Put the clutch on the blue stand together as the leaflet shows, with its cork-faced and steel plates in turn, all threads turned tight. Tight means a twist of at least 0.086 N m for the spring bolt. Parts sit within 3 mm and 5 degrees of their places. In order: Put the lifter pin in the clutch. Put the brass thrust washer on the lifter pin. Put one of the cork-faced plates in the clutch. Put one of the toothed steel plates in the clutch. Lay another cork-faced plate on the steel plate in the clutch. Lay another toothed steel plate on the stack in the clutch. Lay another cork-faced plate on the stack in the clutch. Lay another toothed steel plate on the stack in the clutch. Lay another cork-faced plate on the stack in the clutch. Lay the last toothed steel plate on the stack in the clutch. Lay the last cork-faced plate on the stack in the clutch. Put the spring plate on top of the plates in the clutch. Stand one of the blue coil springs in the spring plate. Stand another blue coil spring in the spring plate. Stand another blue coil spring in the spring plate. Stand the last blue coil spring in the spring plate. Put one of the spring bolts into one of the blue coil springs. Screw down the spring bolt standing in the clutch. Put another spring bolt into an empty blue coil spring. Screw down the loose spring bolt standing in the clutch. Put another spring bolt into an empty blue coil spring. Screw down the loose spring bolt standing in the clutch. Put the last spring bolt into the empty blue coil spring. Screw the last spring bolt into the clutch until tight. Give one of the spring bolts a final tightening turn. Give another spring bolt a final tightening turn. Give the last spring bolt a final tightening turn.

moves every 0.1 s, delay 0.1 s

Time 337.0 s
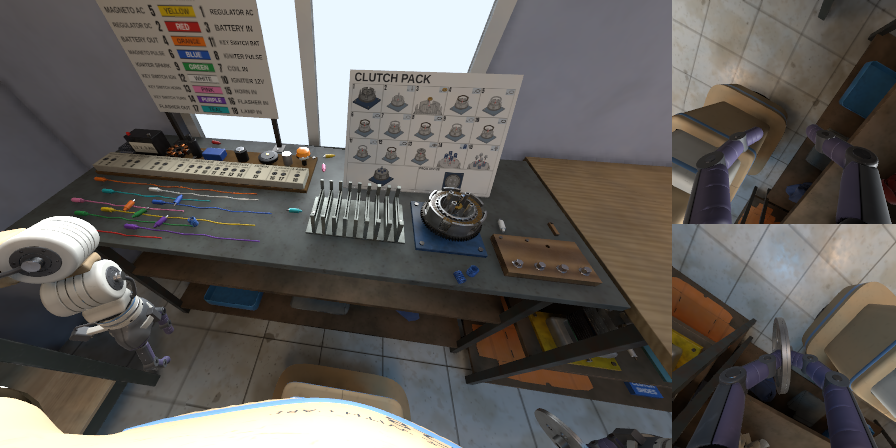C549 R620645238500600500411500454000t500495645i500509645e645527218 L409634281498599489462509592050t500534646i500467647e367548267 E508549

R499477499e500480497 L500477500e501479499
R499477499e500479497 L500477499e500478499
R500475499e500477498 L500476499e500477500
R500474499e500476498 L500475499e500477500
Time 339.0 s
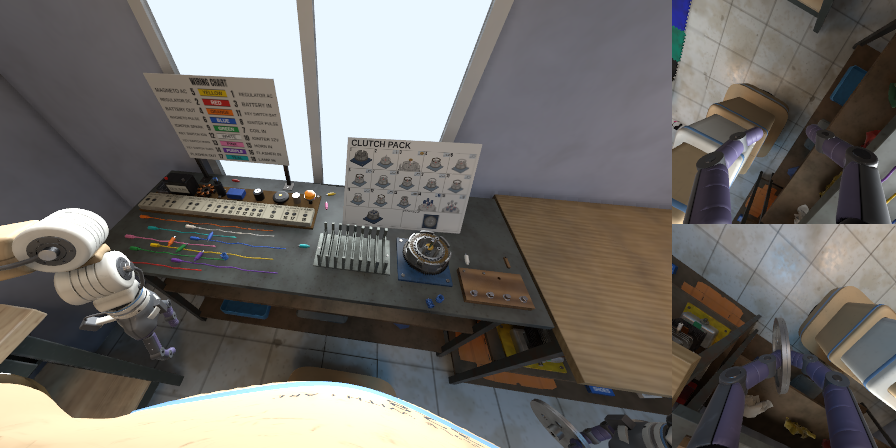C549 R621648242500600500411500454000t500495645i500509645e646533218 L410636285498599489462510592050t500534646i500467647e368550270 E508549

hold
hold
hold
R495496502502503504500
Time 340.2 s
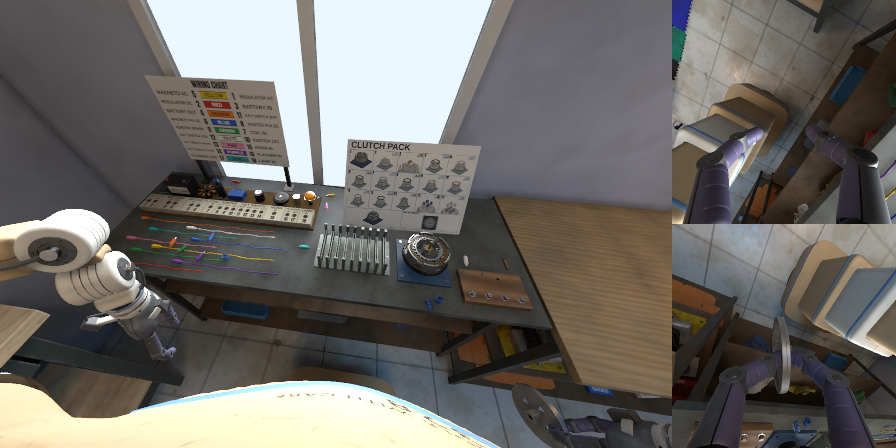C549 R610643247473595514406477475000t500495645i500509645e645526218 L410636285498599489462510592050t500534646i500467647e368550270 E508549

R487494505505509511500
R487494505505509511500
R487493505504508511500
R487493506504508511500
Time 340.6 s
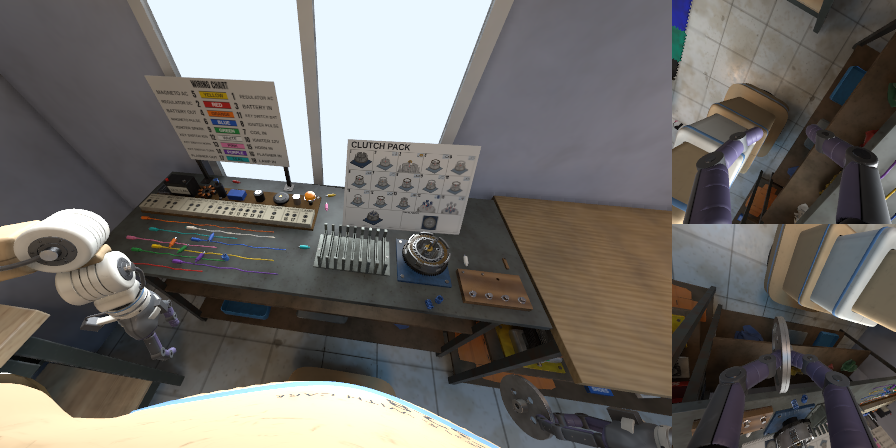C549 R605641250462590523408465484000t500495645i500509645e645526218 L410636285498599489462510592050t500534646i500467647e368550270 E508549

R487494506505509510500
R487494505505509510500
R486494505505508511500
R486494505505508511500
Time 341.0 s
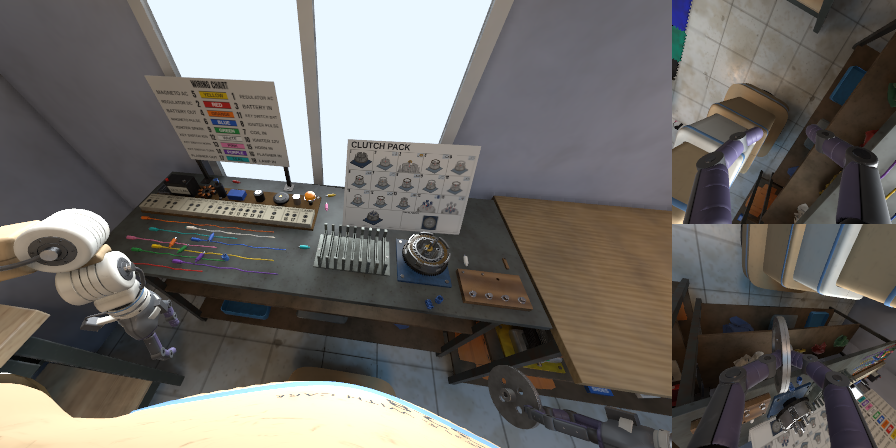C549 R599639253452581534413452493000t500495645i500509645e645527217 L410636285498599489462510592050t500534646i500467647e368550270 E508549

R486494506505509511500
R487494505504509511500
R487494505504509511500
R486494506505508510500
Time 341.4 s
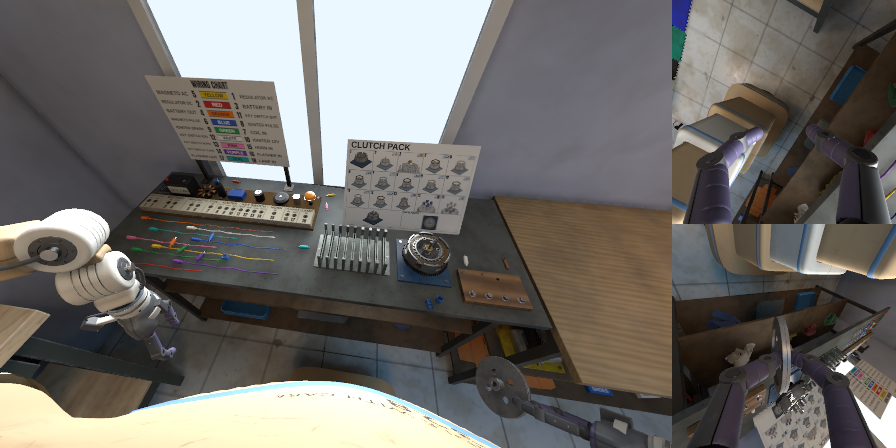C549 R592636256444569547423437501000t500495645i500509645e645533215 L410636285498599489462510592050t500534646i500467647e368550270 E508549

R486495506505508510500
R486495506504509511500
R486496506504509511500
R487496506505508510500
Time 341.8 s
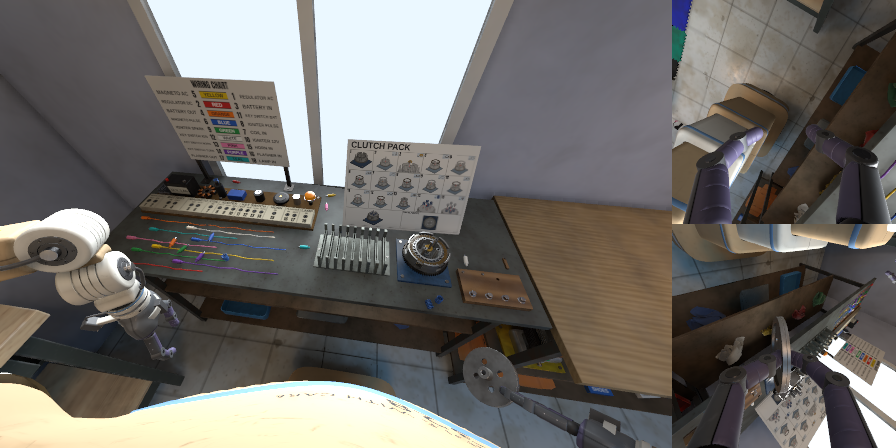C549 R587634259441558556432426506000t500495645i500509645e645539214 L410636285498599489462510592050t500534646i500467647e368550270 E508549

R486497507505508510500
R485497509504508510500
R483498510504508510500
R482498512504507509500
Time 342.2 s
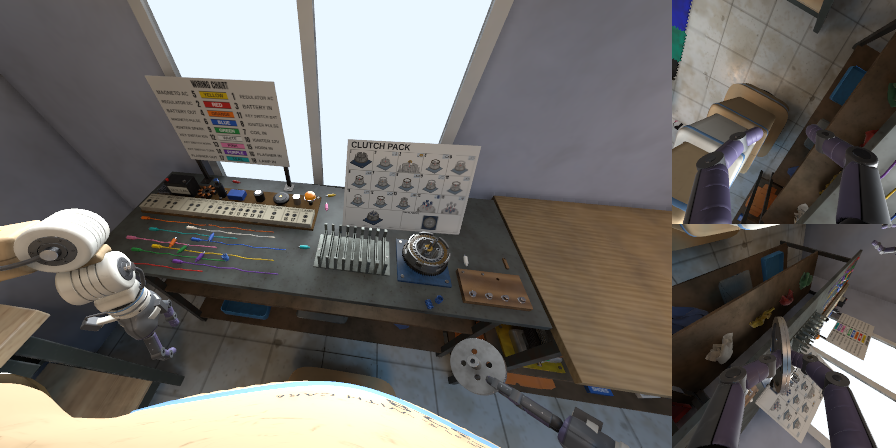C549 R580633264441544567447416508000t500495645i500509645e643551211 L410636285498599489462510592050t500534646i500467647e368550270 E508549

R481499513504507508500
R481500514504507508500
R481501515503507508500
R481502515503506508500
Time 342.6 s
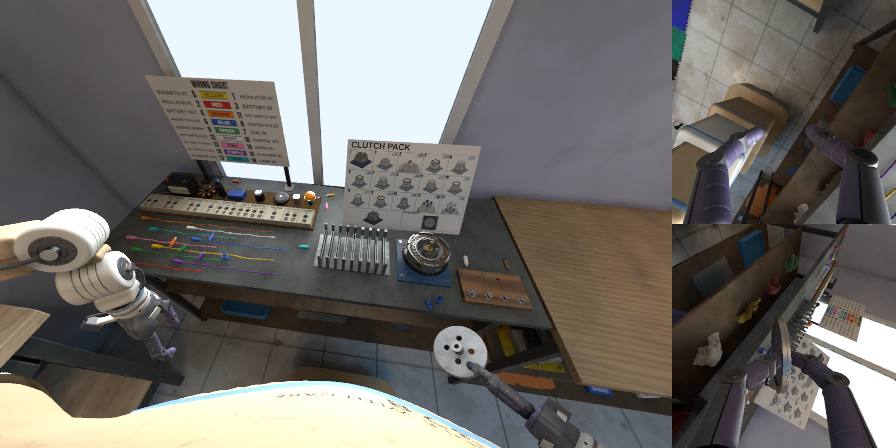C549 R572634271443534575458410509000t500495645i500509645e640562210 L410636285498599489462510592050t500534646i500467647e368550270 E508549

R482502515503506507500
R482502515504506508500
R482503515503507508500
R481502516503507508500
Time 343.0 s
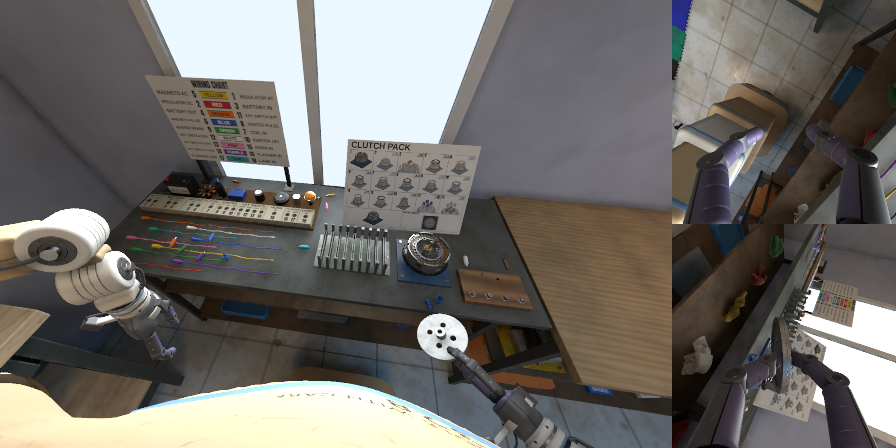C549 R564635278447523582470405508000t500495645i500509645e633575208 L410636285498599489462510592050t500534646i500467647e368550270 E508549

R482502515503506507500
R482503515503506507500
R482502515503507508500
R482502515503507508500
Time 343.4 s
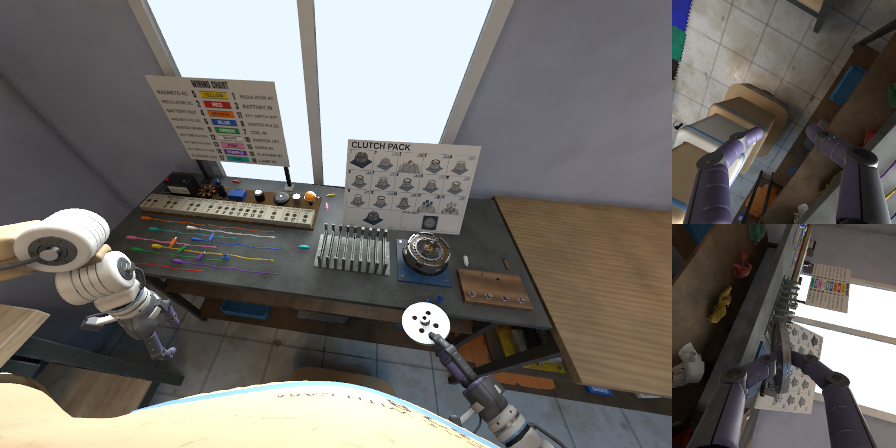C549 R557636285454514588482402506000t500495645i500509645e624586208 L410636285498599489462510592050t500534646i500467647e368550270 E508549

R482502514503506508500 L500499499
R481502515504506508500
R482502515503506507500
R483502514503506507500
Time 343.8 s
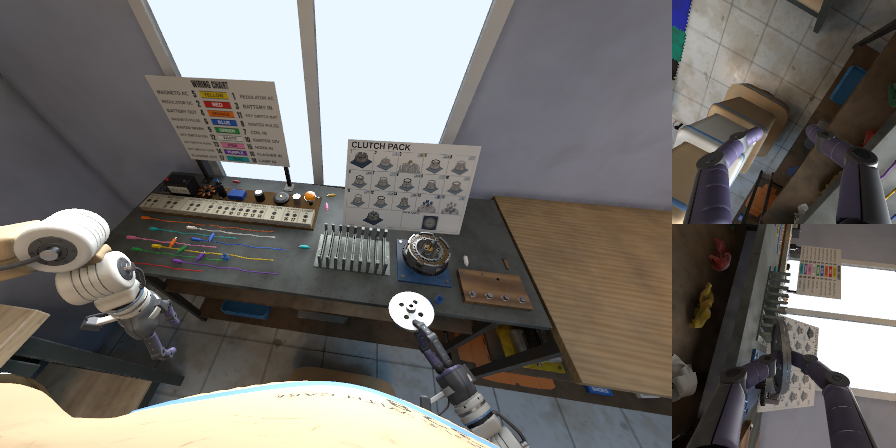C549 R549638292460504592494400502000t500495645i500509645e612596208 L410636285498599489462510592050t500534646i500467647e368550270 E508549

R485502512502506507500
R491501507
hold
hold
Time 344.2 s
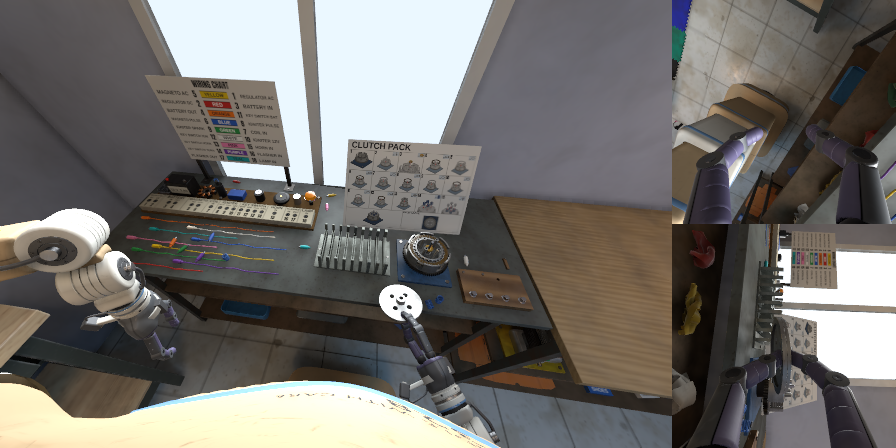C549 R545638296465500594500400501000t500495645i500509645e604600209 L410636285498599489462510592050t500534646i500467647e368550270 E508549

R502498498501500500500
hold
R500499499
hold
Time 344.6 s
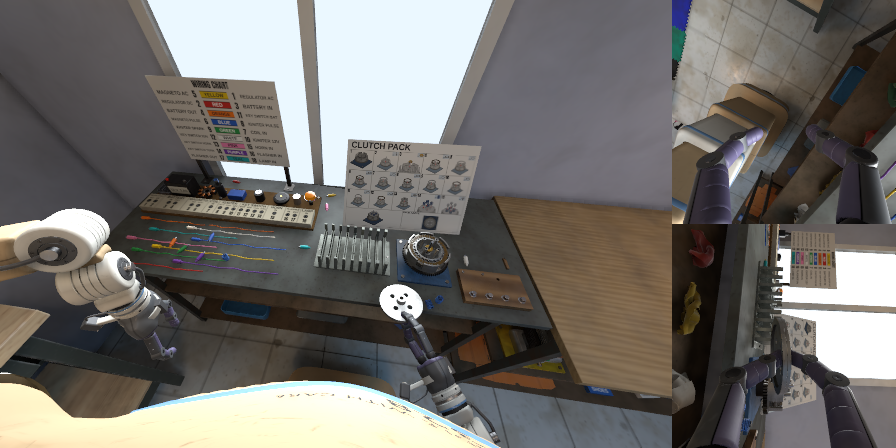C549 R545638296465500594500400500000t500495645i500509645e604600209 L410636285498599489462510592050t500534646i500467647e368550270 E508549

R500500500
R500504504502500501500
R499509508504500501500
R498511511505500501500
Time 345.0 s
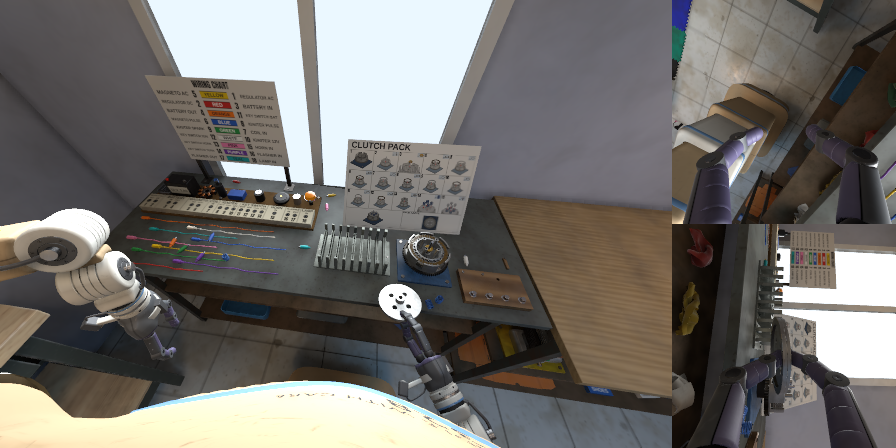C549 R544641298465497594501400497000t500495645i500509645e601602210 L410636285498599489462510592050t500534646i500467647e368550270 E508549

R497512512506500501500
R497513512506500501500
R497512511505500501500
R498512511505500501500
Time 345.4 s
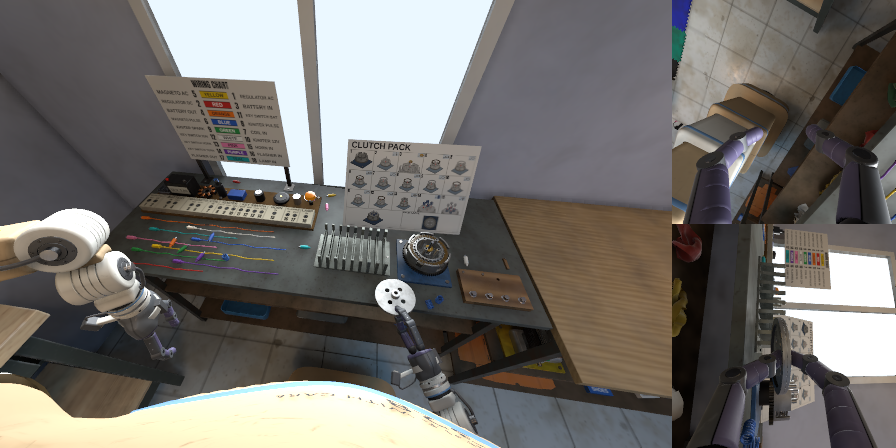C549 R543646303465488593503401489000t500495645i500509645e590606215 L410636285498599489462510592050t500534646i500467647e368550270 E508549

R498512510505500501500
R499511508504500501500
R499509504e475502514
R500508502
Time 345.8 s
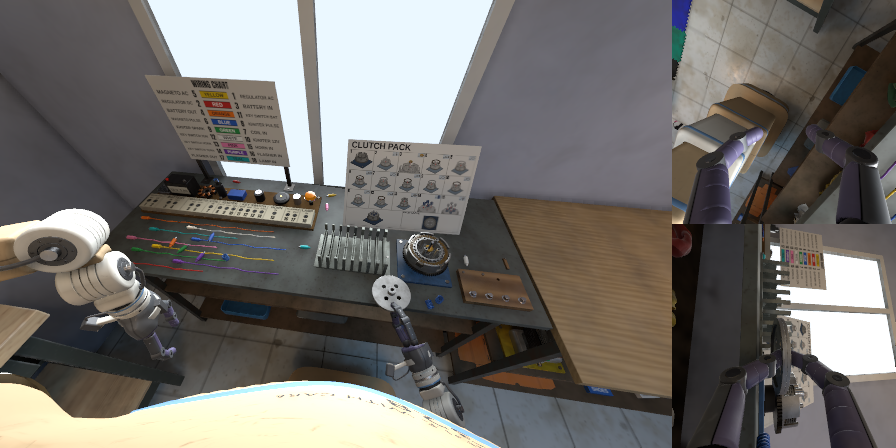C549 R542651306465483592504402483000t500495645i500509645e577609221 L410636285498599489462510592050t500534646i500467647e368550270 E508549

R501506500
R501507499
R500507499
R500507500
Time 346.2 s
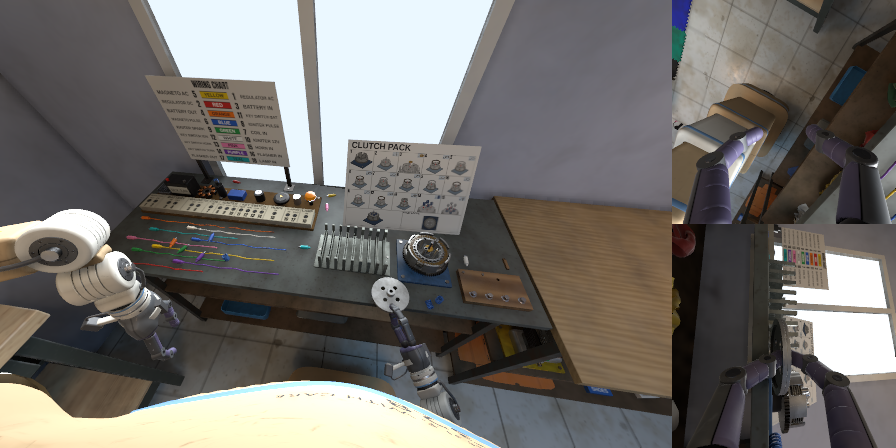C549 R542655307465483592504401483000t500495645i500509645e571609224 L410636285498599489462510592050t500534646i500467647e368550270 E508549

R500506500
hold
R501501499
hold
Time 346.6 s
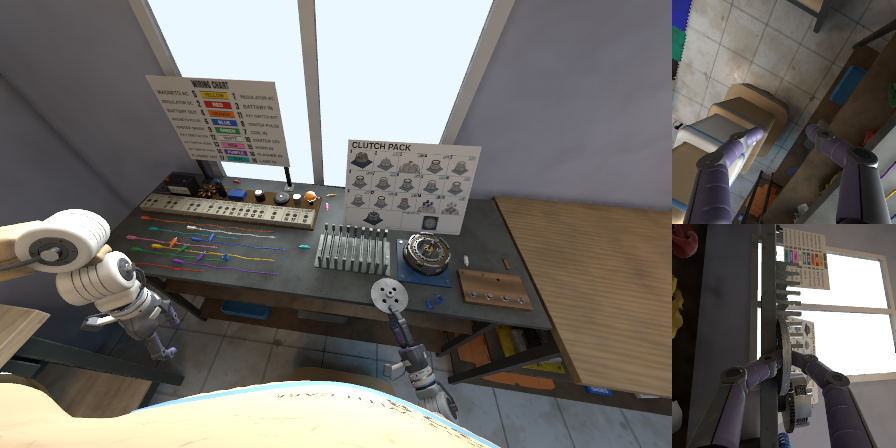C549 R542657307465483592504402483000t500496645i500509645e569609226 L410636285498599489462510592050t500534646i500467647e369550270 E508549

hold
Rt500517490i500473485
Rt500506497i500490496
Rt500499500i500501500
Rt500497500i500503500
Rt500494500i500504499
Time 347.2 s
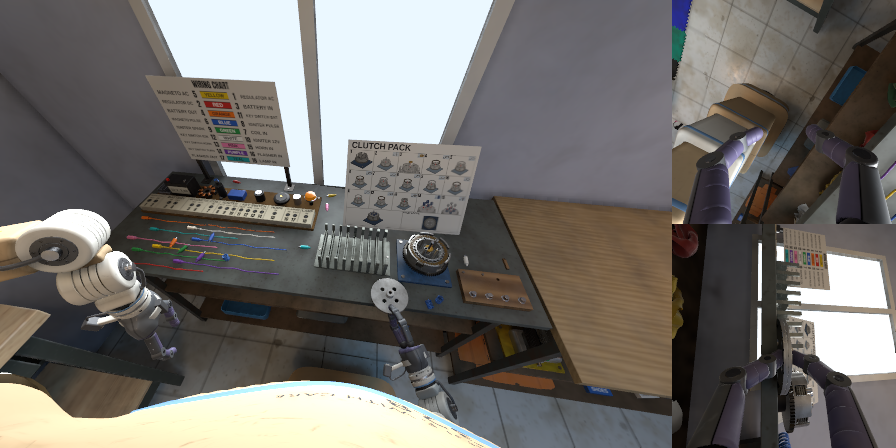C549 R542657307465483592504401483001t500495644i500513646e569609226 L410636285498599489462510592050t500534646i500467647e369550270 E508549

Rt500479501i500514500
Rt500475502i500515500
Rt500473503i500508501
Rt500478503
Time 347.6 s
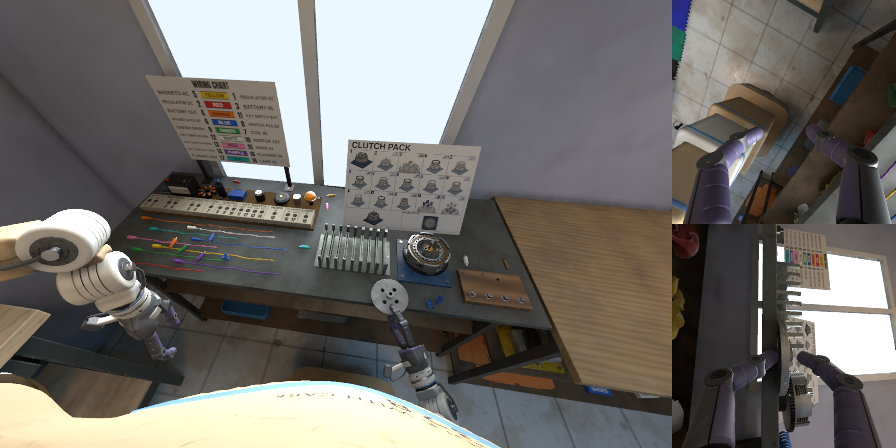C549 R542657306465483592504401483029t500480643i500526646e569609226 L410636285498599489462510592050t500534646i500467647e369550271 E508549

Rt500482503
Rt500485503
Rt500495502
Rt500509500
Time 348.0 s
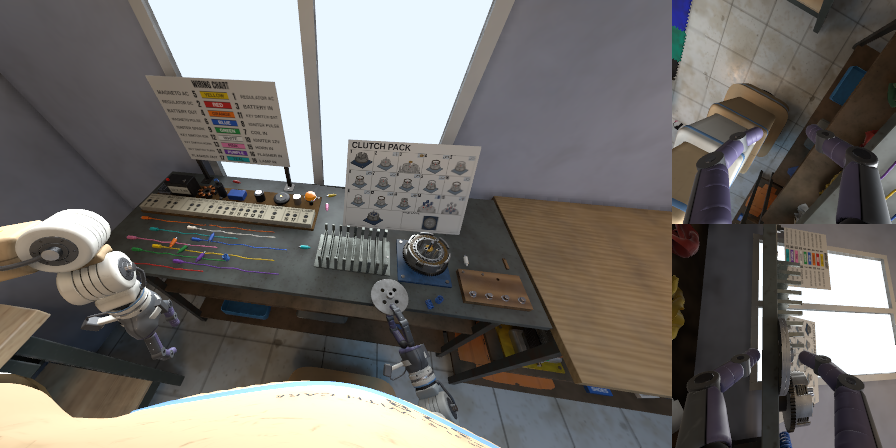C549 R542657307465483592504401484045t500463646i500524646e569609226 L410636285498599489462510592050t500534646i500467647e369550270 E508549

Rt500512500
hold
Rt500509499
Rt500510498
Rt500511498
Rt500511498
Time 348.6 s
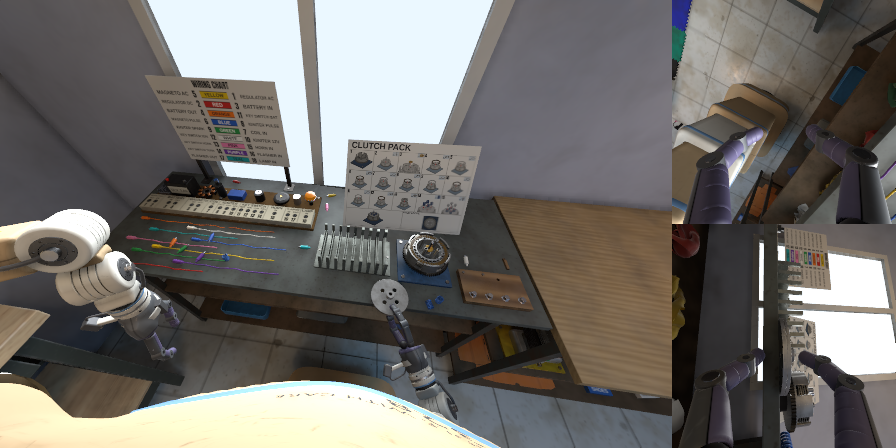C549 R542657306465484592504401484037t500470647i500524646e569609226 L410636285498599489462510592050t500534646i500467647e368550270 E508549

Rt500512498
Rt500513497
Rt500513497
Rt500513497
hold
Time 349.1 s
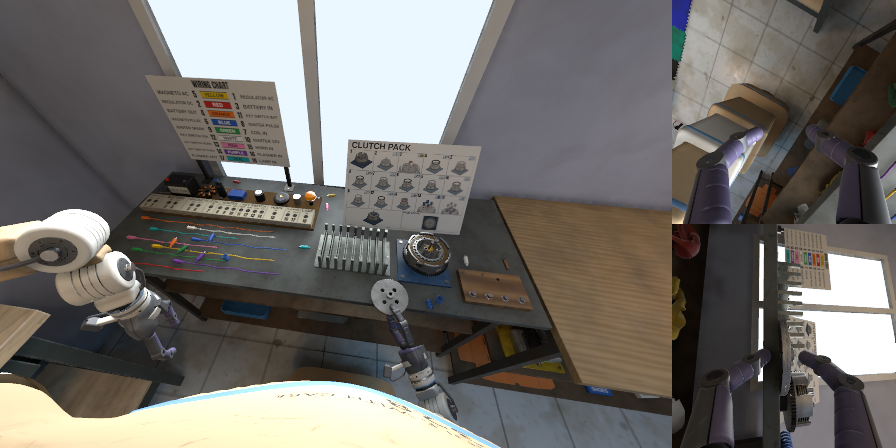C549 R542657306465484592504401484031t500477646i500524646e569609226 L410636285498599489462510592050t500534646i500467647e369550270 E508549

Rt500508498
hold
R502497500t500507498
R504497494
R506497487t500507498
R507498482t500507498
R507499481t500499500
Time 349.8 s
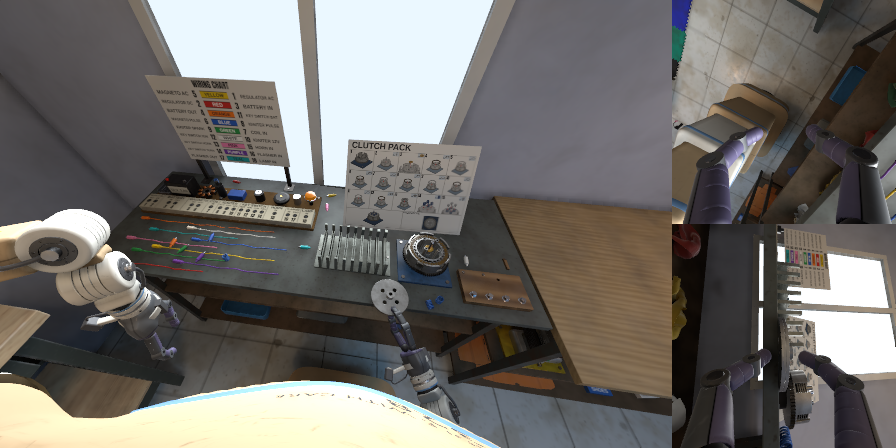C549 R543657303465483592504401484026t500482644i500524646e571609222 L410636285498599489462510592050t500534646i500467647e369550270 E508549

R507499483t500494501
R507499484t500493502
R504499490
hold
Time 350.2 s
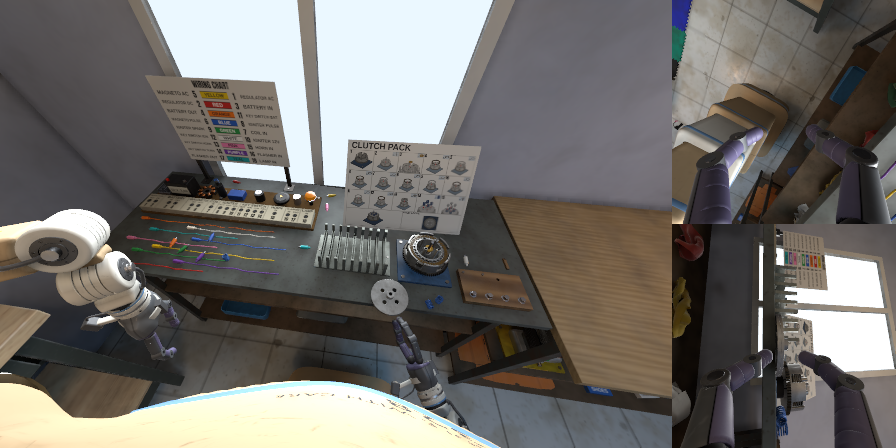C549 R546657297465483592504401484030t500478645i500524646e573609218 L410636285498599489462510592050t500534646i500467647e369550270 E508549

R501499499
hold
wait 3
R501498498
hold
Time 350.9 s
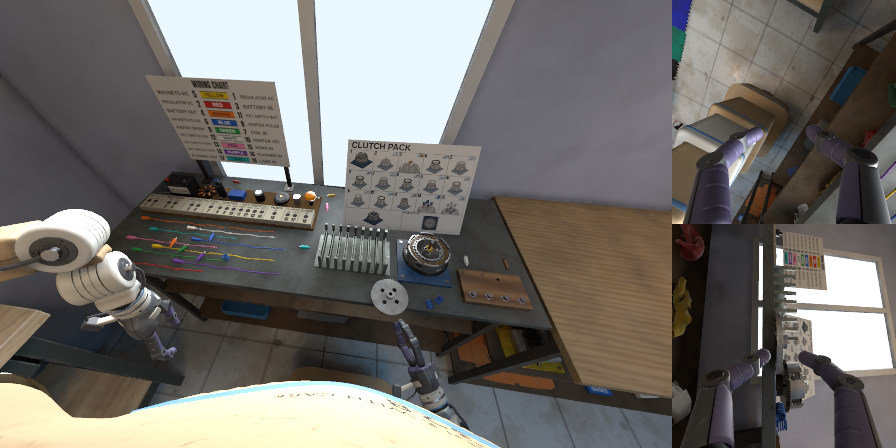C549 R546657296465483592504401483032t500476646i500524646e573609218 L410636285498599489462510592050t500534646i500467647e369550270 E508549

R501499499
hold
hold
R506489500498497495500 L505490504e502491509
R510479497494495490500 L510480509e504483517
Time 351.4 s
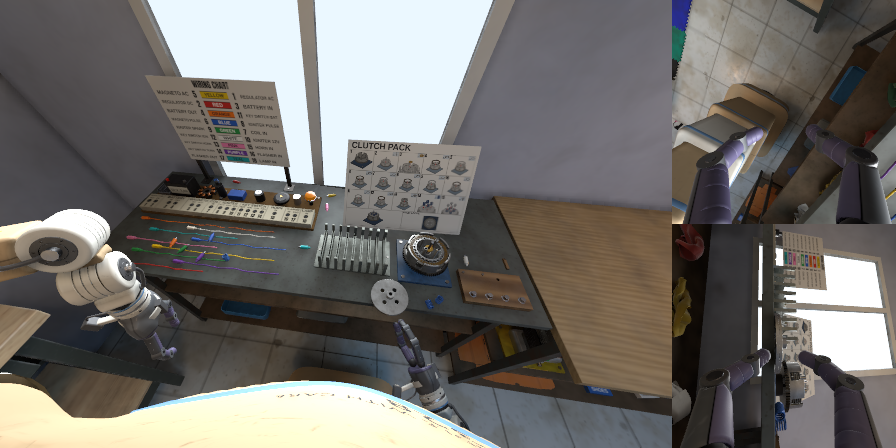C549 R546656296465484592503401484032t500476646i500524646e579608216 L410636285498599489462510592050t500534646i500467647e369549271 E508549

R514475490490493488500 L513474512e506478520
R515473487489491486500 L513472513e507475520
R516470489488489483500 L513470515e509473521
R518467491486487480500e546471507 L515467517e512471521
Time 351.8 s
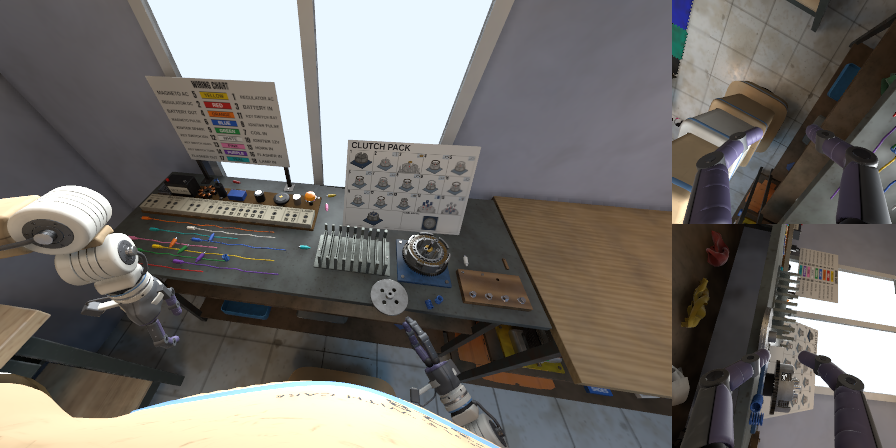C549 R551646294454505589485401497032t500476646i500524646e615595215 L415626291498599489462509592050t500534646i500467647e371539280 E508549

R522466494485486478500e568435518 L517465519t500492500i500507500e515469522
R525466496483483476500 L519469521t500496499i500505499e517470522
R530469499481483474500 L522474524t500485496i500521494e522471523
R526471501482483474500 L524481526t500495500i500505500e526474524
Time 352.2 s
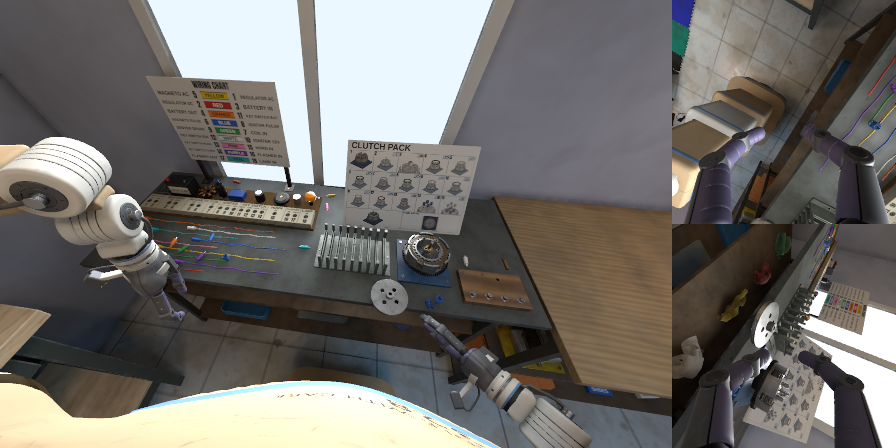C549 R560634291445541573452413513032t500476646i500524646e639566222 L422612299498599489462509592040t500529646i500472646e379526289 E508549

R526473502482483474500 L525487527i500502501e529476524
R525476502483484476500 L521493522t500498501i500503501e526482519
R526478502484485477500 L515495517t500485495i500522492e518486512
R527478503483485475500 L510496511t500495499i500507499e514491508
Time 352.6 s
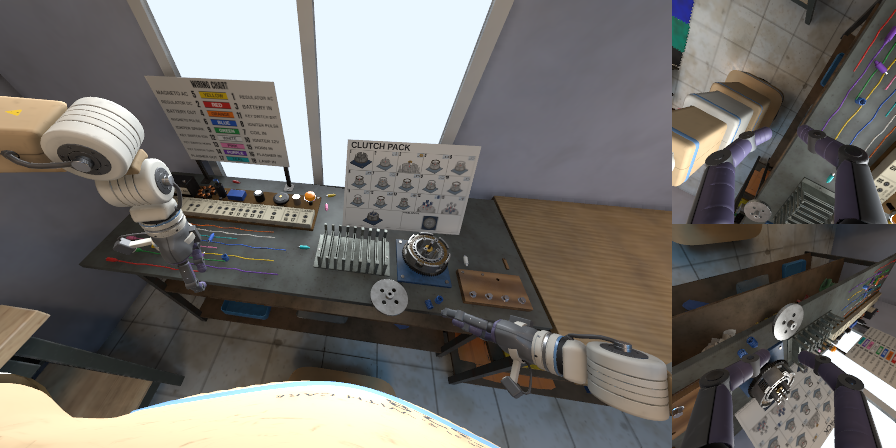C549 R571624291452575546422440516032t500476646i500524646e644549227 L431608310498599489462510592024t500522646i500481645e389518297 E508549

R528476505481485473500 Lt500504501i500493502
R527476506482486474500e484491569 Lt500509503i500486505
R523479505484488477500e481478564
R518482503486490479500e479463557
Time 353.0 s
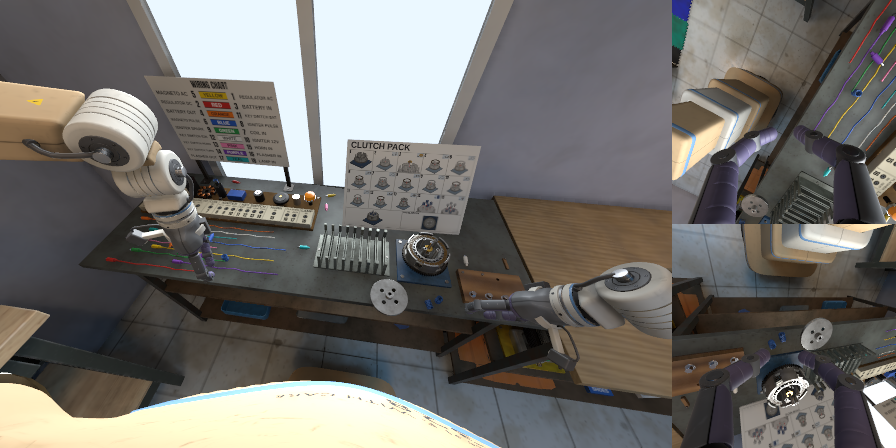C549 R583616292476595518404474507032t500476646i500524646e640544250 L433607312498599489462510592024t500522646i500480646e391516298 E508549

R515484502488491482500e479456546
R513486501490493486500e480461533 L500499499
R509490501493496491500e485474521 L500499499
R504495500497498495500e493490511
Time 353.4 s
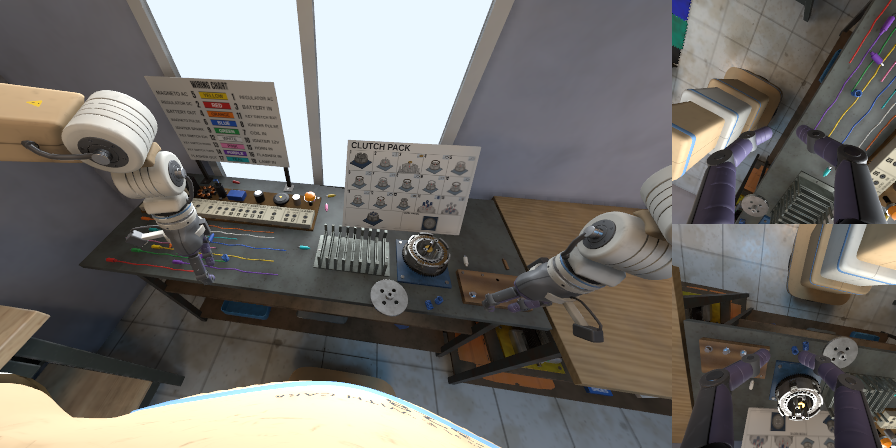C549 R590611293497600502400497497032t500476646i500524646e633529263 L434608312498599489462510592027t500522646i500478647e391517298 E508549

Re495497506
hold
hold
hold
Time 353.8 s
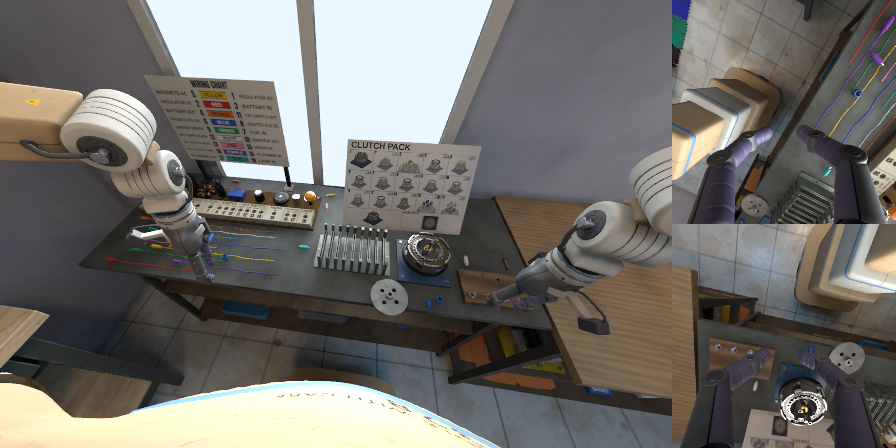C549 R590610293500600500400500496032t500476646i500524646e632528265 L433607312498599489462510592027t500522646i500478647e391516298 E508549

hold
hold
R499499498
hold
R499499499
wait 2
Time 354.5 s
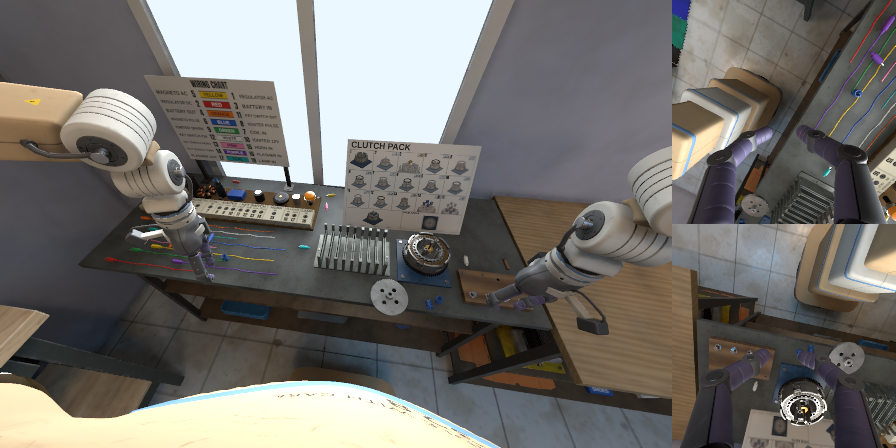C549 R590610293500600500400500496032t500476646i500524646e632528265 L433607312498599489462510592027t500522646i500478647e391516298 E508549

R491504503500492500500e492495510
R480511508500482500500e483492521
R467518515500470500500e470490533
R456524521501460501500e458497540
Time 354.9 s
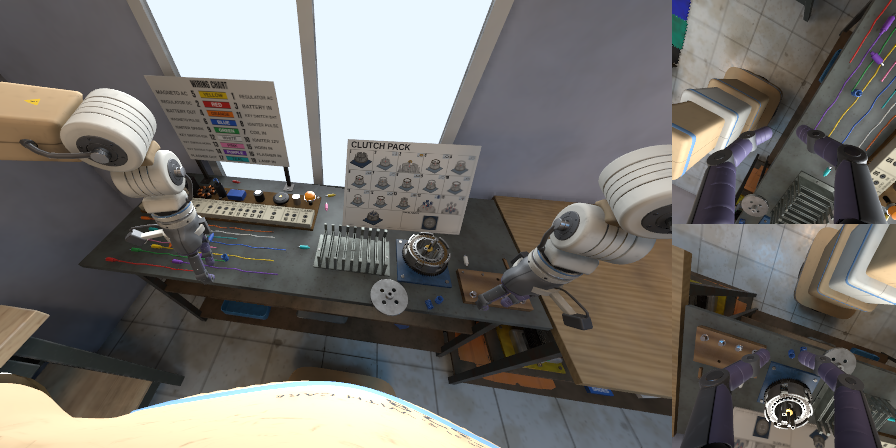C549 R584614296500600500402500478032t500476646i500524646e628527269 L433607312498599489462509592027t500522646i500478647e391516298 E508549

R452528523501456501500e452507540
R449530524501453500500e450519537
R448530524501451500500
R448530523501452501500
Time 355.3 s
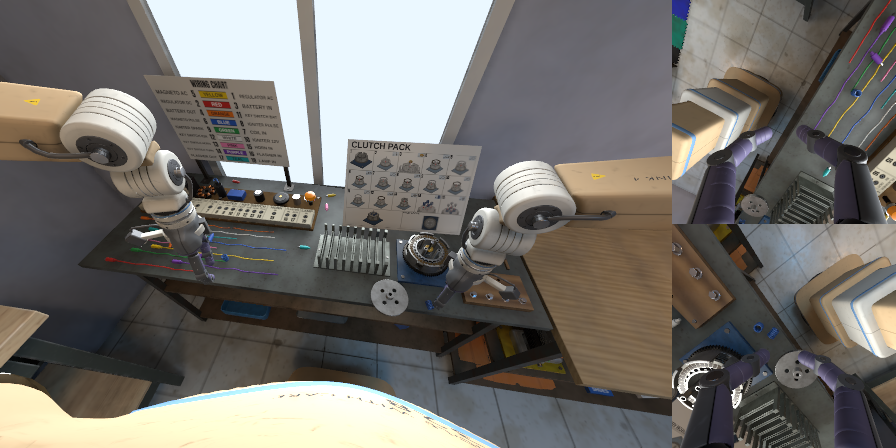C549 R561627307501600499445499417032t500476646i500524646e603530289 L433606312498599489462510592027t500522646i500478647e391516297 E508549

R454525521501458501500
R461523517501463501500
R471516513501473501500
R481510508502482501500
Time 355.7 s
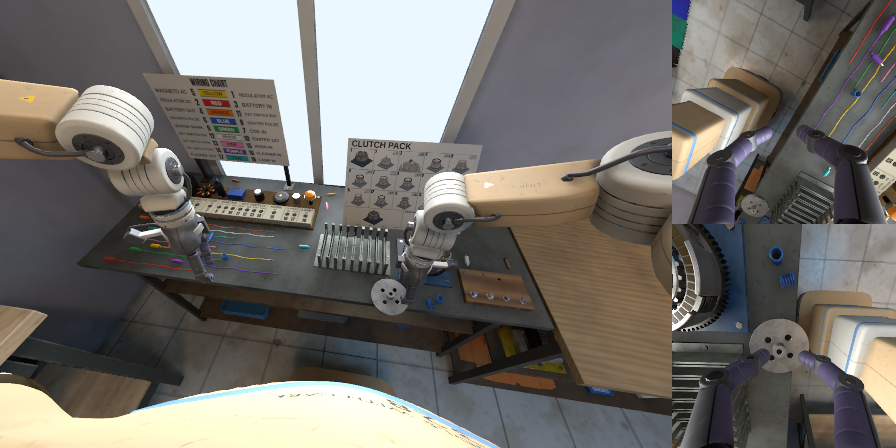C549 R544637315500600499494499400032t500476646i500524646e584537295 L434606312498599489462510592027t500522646i500478647e391516297 E508549

R491505503502491501500
R498501500501497501500
hold
R501498499500500500500
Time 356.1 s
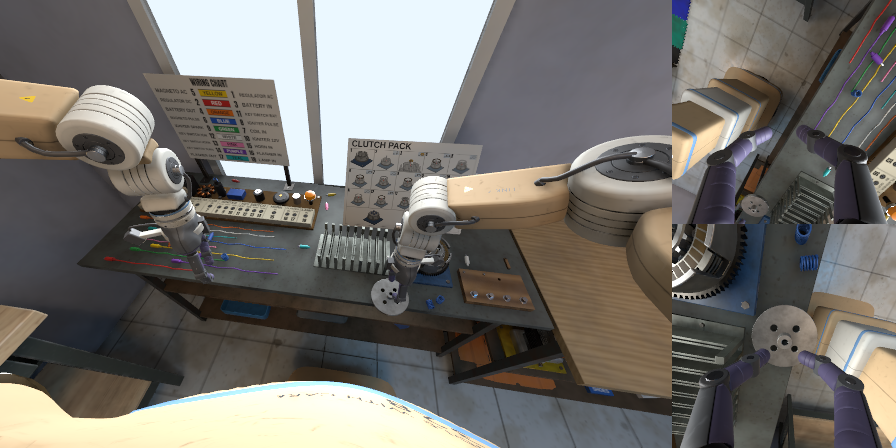C549 R542639316499600500503500400032t500476646i500524646e582538295 L434606312498599489462510592027t500522646i500478647e391516297 E508549

hold
hold
hold
hold
R502499498
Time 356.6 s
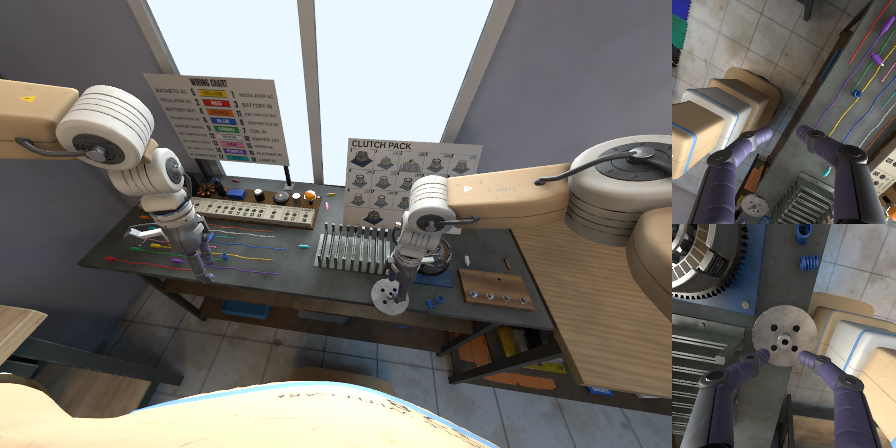C549 R542639316500600500503500400032t500476646i500524646e581538295 L434606312498599489462510592027t500522646i500478647e391516297 E508549

hold
hold
R501499499
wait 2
R501507498
R501515499
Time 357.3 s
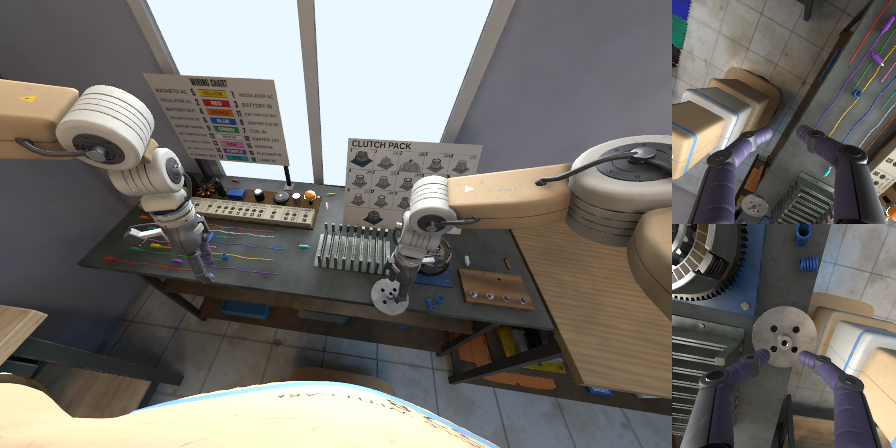C549 R542639316500600500503500400032t500476646i500524646e581539295 L434606312498599489462510592027t500522646i500478647e391516297 E508549

R501518499
R501518499
R501516499
R500513498
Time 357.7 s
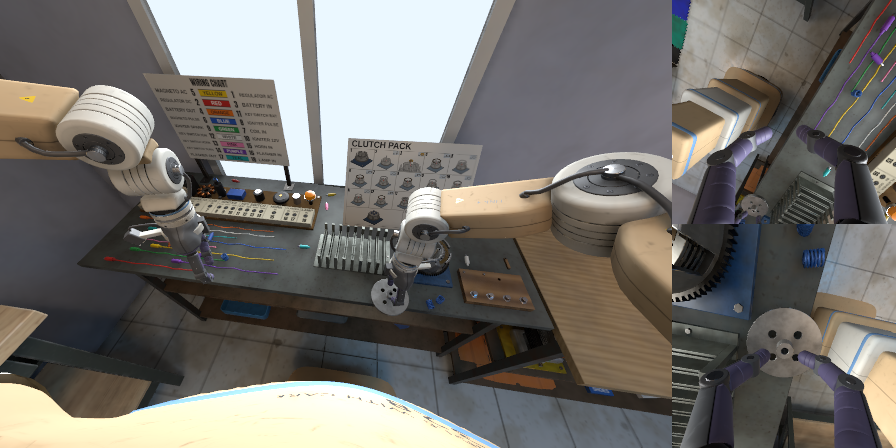C549 R542647316500600499503499400032t500476646i500524646e580544295 L434606312498599489462510592027t500522646i500478647e391516297 E508549

R501507498
hold
hold
Rt500505500i500495500
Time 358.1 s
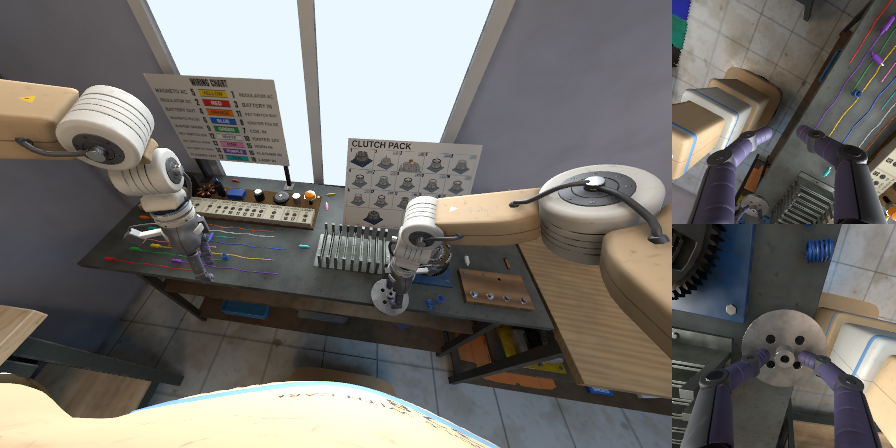C549 R542650316500600500503500400032t500476646i500524646e579546294 L434606312498599489462510592027t500522646i500478647e391516297 E508549

hold
Rt500506500
Rt500505500i500495500
Rt500505500i500495500
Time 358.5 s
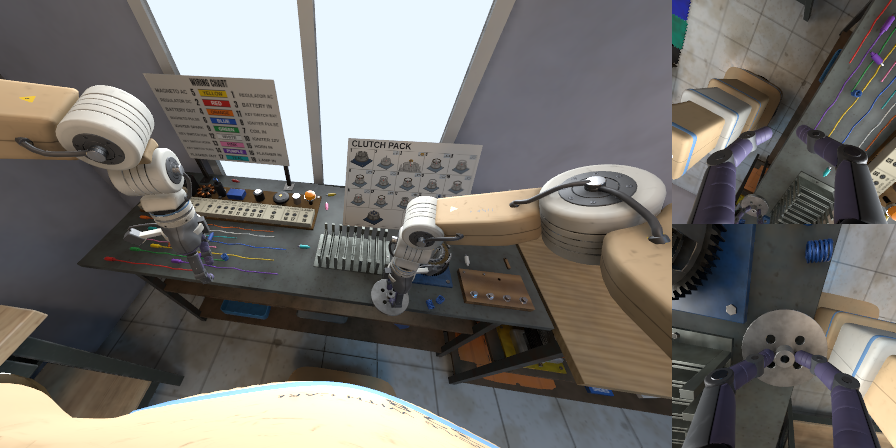C549 R542650316500600500503500400021t500482646i500520647e579546295 L434606312498599489462510592027t500522646i500478647e391516297 E508549

Rt500501500i500499500
Rt500506497i500491496
Rt500512495i500483493
Rt500516493i500478490
R500495499i500479491
R500492499i500478491
R501491499t500510496i500485494
